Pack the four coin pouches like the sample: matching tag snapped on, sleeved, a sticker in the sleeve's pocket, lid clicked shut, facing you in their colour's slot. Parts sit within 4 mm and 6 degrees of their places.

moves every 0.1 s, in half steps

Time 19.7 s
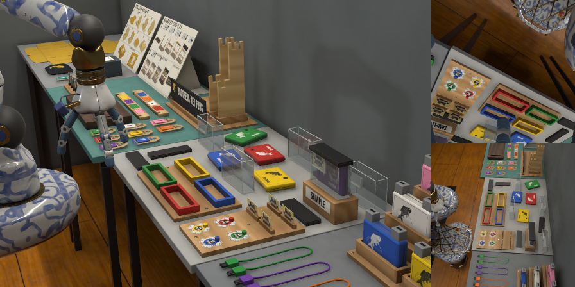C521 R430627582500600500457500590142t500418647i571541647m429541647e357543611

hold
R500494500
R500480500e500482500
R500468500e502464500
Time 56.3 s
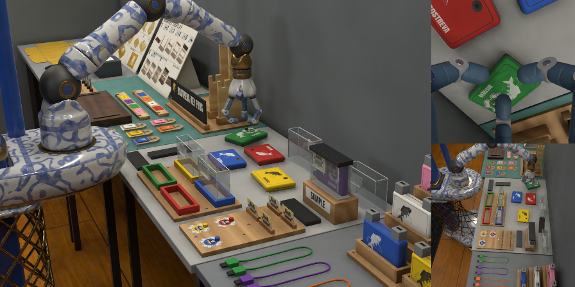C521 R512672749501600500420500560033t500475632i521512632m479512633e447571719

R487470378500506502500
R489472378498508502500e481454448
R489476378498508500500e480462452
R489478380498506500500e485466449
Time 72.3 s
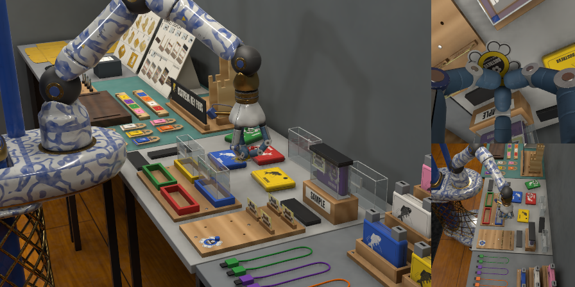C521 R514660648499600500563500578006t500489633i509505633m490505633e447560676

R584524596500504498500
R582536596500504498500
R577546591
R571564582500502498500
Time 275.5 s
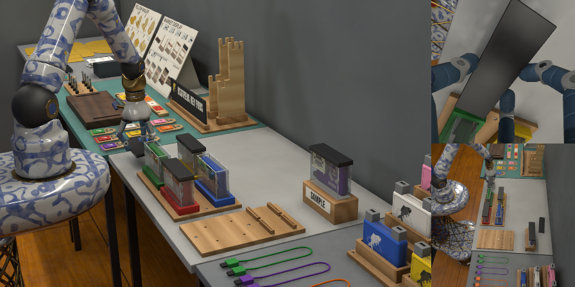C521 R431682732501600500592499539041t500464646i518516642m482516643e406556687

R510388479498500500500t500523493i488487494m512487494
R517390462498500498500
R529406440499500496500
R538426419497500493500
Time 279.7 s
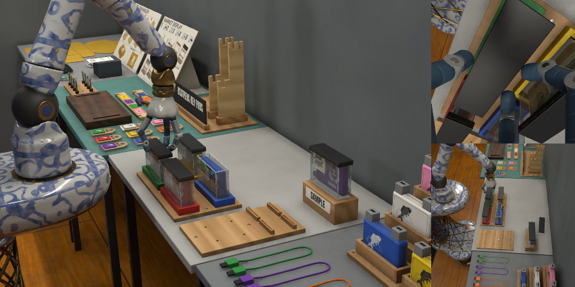C521 R453668690492600495592509539055t500455646i523519644m477519644e412545664

Rt500497500i514503503m486503503
R500498500t500502500i508501501m493501501
Rt500504500m496500500
hold
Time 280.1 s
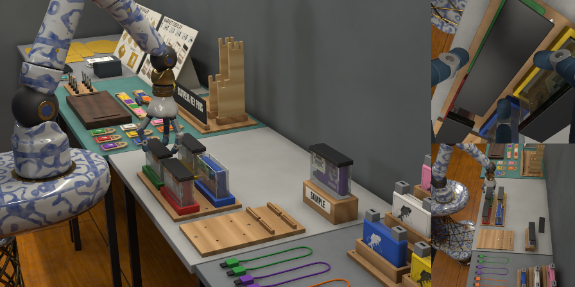C521 R453668690492600495592509539074t500453646i538522646m463522646e411545664

Rt500502500
R500496500
R500478500
R498462498
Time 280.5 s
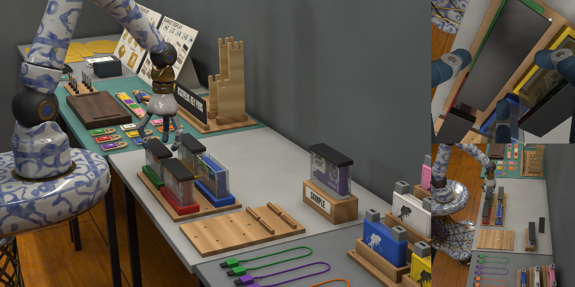C521 R453666690492600495592509539074t500455646i538523646m461522646e410544663

R487468494
R473486489
R466498486502500502500
R468504484
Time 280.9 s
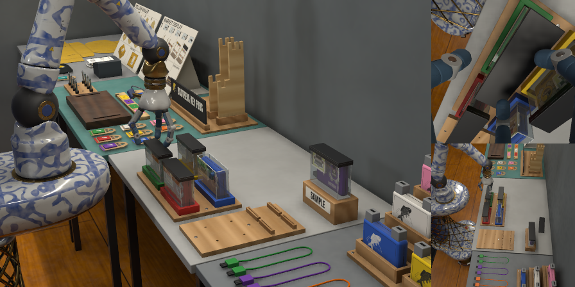C521 R448661688492600496592509539074t500455646i538523646m461522646e405541659

R481508491
R492508497
R498510500
R500512500
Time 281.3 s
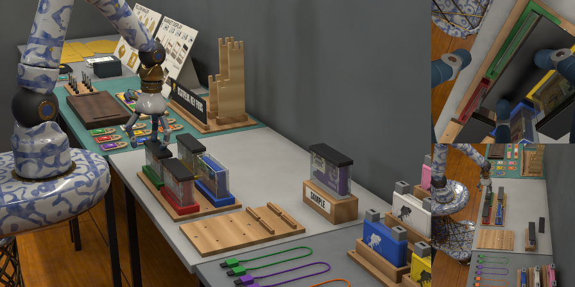C521 R445663687492600496592509539074t500455646i538523646m461522646e405541658

R502512500
R500516500i501500501m500501501
R500518500
Ri501502502
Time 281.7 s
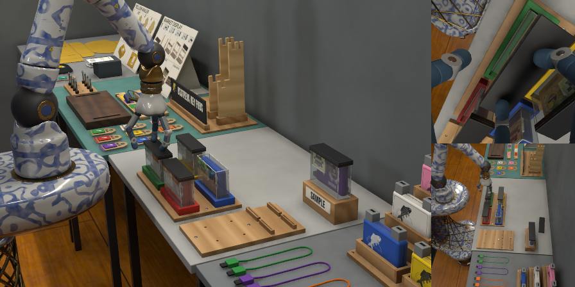C521 R445664687493600497592508539073t500455646i539521645m461521645e405541659

R498512500
R498508500m500503502
R500502498i501503502
R500496498i502503502m500503502
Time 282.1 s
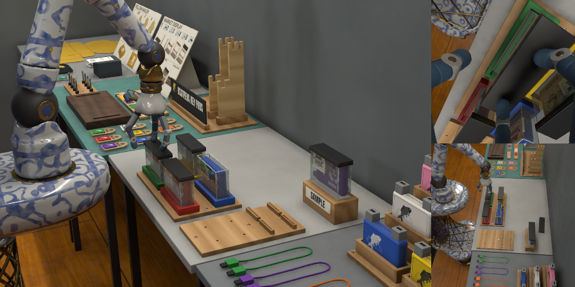C521 R445664687493600497592508539073t500455646i538522646m462522647e405541658

R500490500m499503501
R500484500i501501501m499501500
R500488500i499499499m500499499
hold
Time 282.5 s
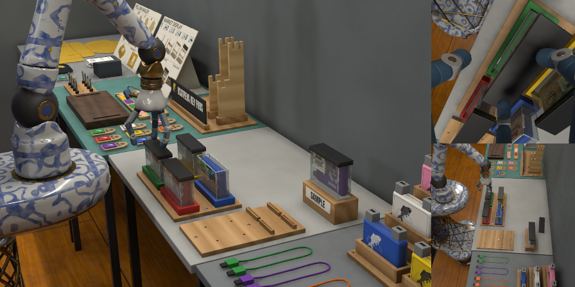C521 R445661687492600496592509539075t500455646i539524647m461523647e404540657

hold
Rm500499500
R500496500t500498500i502501500m498501500
R504482501t500497500i503501500m497501500
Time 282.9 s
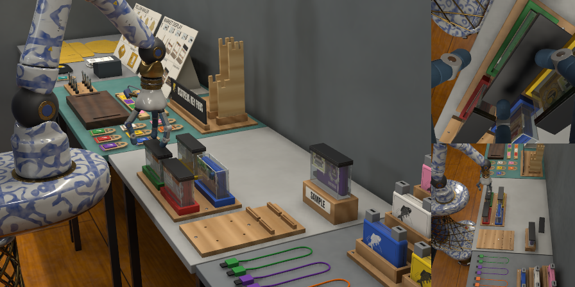C521 R445661687492600496592509539075t500454646i539523647m461523647e404540657

R512468500
R545468500500502498500
R583476502503502496500
R609488505503502494500
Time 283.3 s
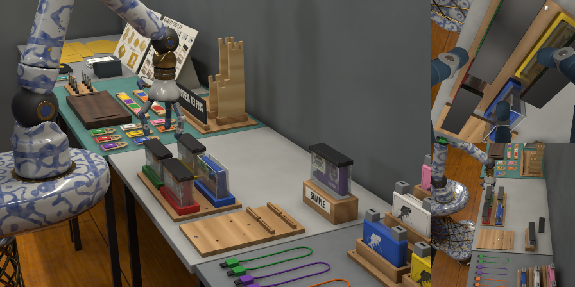C521 R455655687493600497592508538080t500452646i541524647m459524647e406541657

R623498503501504492500
R627508504501504492500
R629516504503504492500
R629520504504504490500
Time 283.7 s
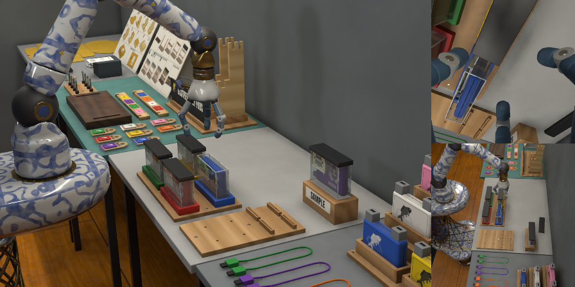C521 R483656688497600498593504536080t500452646i541524647m459524647e422549663

R627524504504504490500
R627530504504504490500
R627534504504502490500
R625540503504502490500
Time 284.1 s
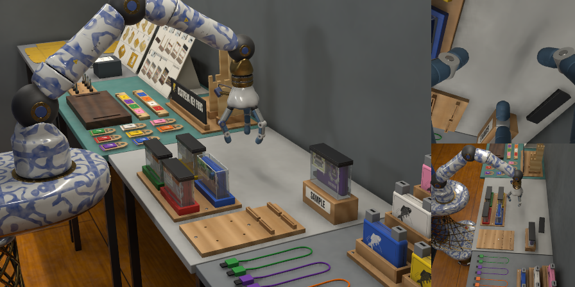C521 R511662689502600500594498533080t500452646i541524647m459524647e440565666

R619550502504504490500
R611562503504504490500
R599570505503502492500
R564566503501502494500
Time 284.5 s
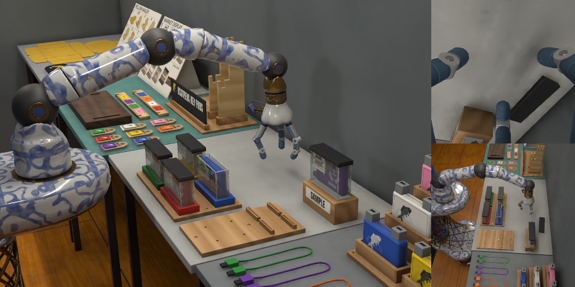C521 R538676689506600502595494531080t500452646i541524647m459524647e456591666

R532554502501502494500
R512530502
R504510501
hold
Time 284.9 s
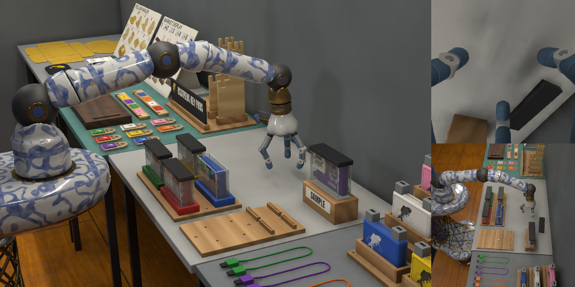C521 R540682689508600502595492530080t500452646i541524647m459524647e459600666

hold
hold
B504497500
R500500500 B512492500
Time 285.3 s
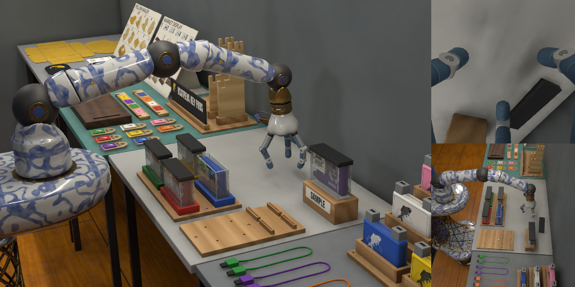C521 R541682689509600502595491530080t500452646i541524647m459524647e460600666

B520487500
B527483500
B531480501
B534479501
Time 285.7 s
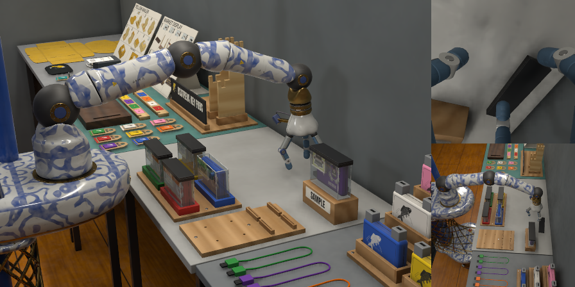C521 R556682687509600502595491530080t500452646i541524647m459524647e473600664

B534479500
B531480500
B526483500
B519488500
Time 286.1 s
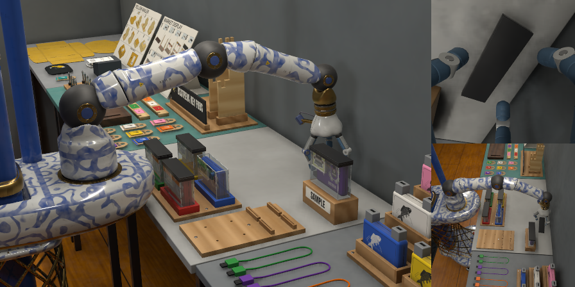C521 R570682684508600502595491530080t500452646i541524647m459524647e489600661

B511494500
hold
hold
hold
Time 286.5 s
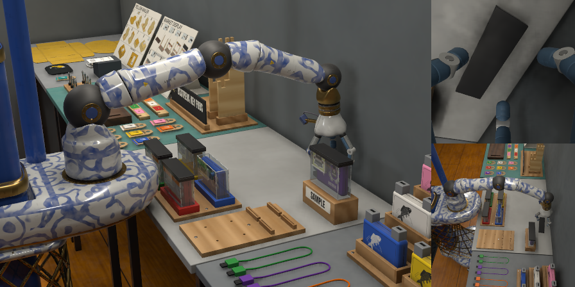C521 R573682684509600502595491530080t500452646i541524647m459524647e492600661

hold
R504510487
R504520474
R504528478
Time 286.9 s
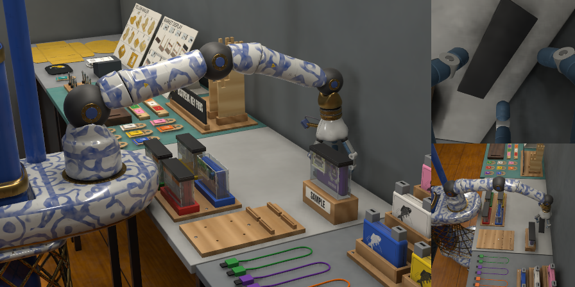C521 R574684681509600502595491530080t500452646i541524647m459524647e493600659

R501528492
R500524498
R500518498
R500516498
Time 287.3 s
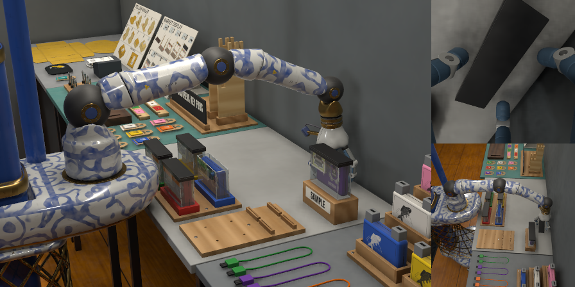C521 R574690680509600502595491531080t500452646i541524647m459524647e493603659

R501514496
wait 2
R500502500
hold
Rt500503500i498499500m503499500
Rt500508500i493496500m507496500
